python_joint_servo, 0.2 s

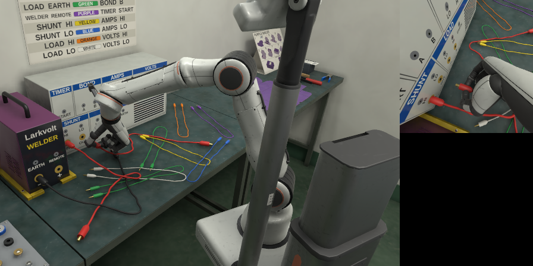R joints -43 20 97 -41 57 124, 590 410 46, 26 56 -79, 36 -81 -46, 5, tips 23 46 154, 26 80 157, 9 64 89, -15 61 79, -31 60 72. Torso joints 370. Base. Camera -485 591 717, 75 -44 -49, -47 -88 8
arm.servo_j([-0.752, 0.352, 1.692, -0.708, 0.991, 2.158])
arm.gripper.move(0.005)
arm.move_thumb(0.023, 0.046, 0.154)
arm.move_index(0.026, 0.080, 0.157)
arm.move_middle(0.009, 0.064, 0.089)
arm.move_ring(-0.015, 0.061, 0.079)
arm.move_little(-0.031, 0.060, 0.072)
torso.move(0.370)
base.move(0.000, 0.000, 0.000)

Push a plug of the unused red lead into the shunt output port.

arm.servo_j([-0.748, 0.363, 1.687, -0.703, 0.979, 2.156])
arm.gripper.move(0.000)
arm.move_thumb(0.029, 0.065, 0.146)
arm.move_index(0.030, 0.060, 0.145)
arm.move_middle(0.009, 0.064, 0.088)
arm.move_ring(-0.015, 0.061, 0.078)
arm.move_little(-0.030, 0.059, 0.072)
